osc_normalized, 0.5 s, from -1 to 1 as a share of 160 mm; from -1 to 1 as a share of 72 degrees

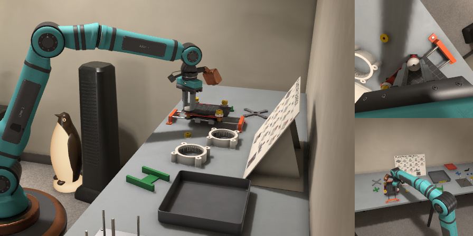R 836 -18 93, 0 0 -100, -47 88 0, 31. Base. Camera 358 -1676 687, 23 91 -35, 97 -24 2

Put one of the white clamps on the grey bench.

[-0.359, -0.295, 0.021, -0.002, -0.004, -0.653, 0.50, 0.000, 0.000, 0.000]
